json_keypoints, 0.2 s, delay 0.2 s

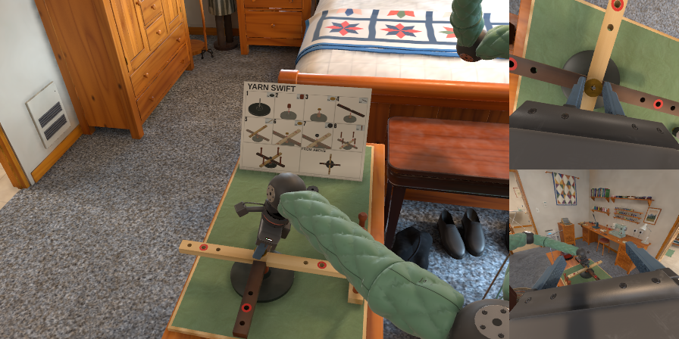R 595 -43 667, 37 93 -7, 90 -33 28, 110. L 765 527 124, 33 12 -94, 36 -93 1, 33. Camera 365 1142 964, 42 -66 -62, -86 -50 -6
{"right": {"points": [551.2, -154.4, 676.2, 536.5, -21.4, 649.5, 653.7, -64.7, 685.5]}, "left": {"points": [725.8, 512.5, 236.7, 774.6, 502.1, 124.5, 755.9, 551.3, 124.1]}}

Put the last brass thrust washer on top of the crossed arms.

{"right": {"points": [550.9, -154.4, 676.1, 536.2, -21.3, 649.5, 653.3, -64.7, 685.7]}, "left": {"points": [711.4, 506.5, 224.5, 770.5, 505.1, 117.9, 755.2, 545.1, 117.5]}}
